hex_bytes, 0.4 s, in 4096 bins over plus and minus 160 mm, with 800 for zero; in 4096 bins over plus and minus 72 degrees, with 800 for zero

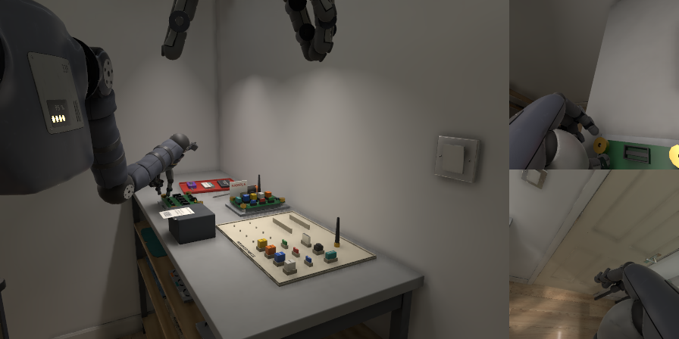R -9 -39 304, 0 100 0, 100 0 6, 96, tips 15 -12 123, 21 106 124, 4 106 125, -13 107 122, -28 104 102. L -346 364 1263, 0 100 1, 87 0 -49, 16, tips 15 -25 124, 15 -68 126, 7 -44 74, -10 -40 67, -22 -39 60. Base. Camera 414, 0 21 98, 100 0 0

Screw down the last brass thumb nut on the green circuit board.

800800800800800800000800800800800800800800800800800800800800800800801800842802807776D54800800800800800800800800800800800800800800800800800800
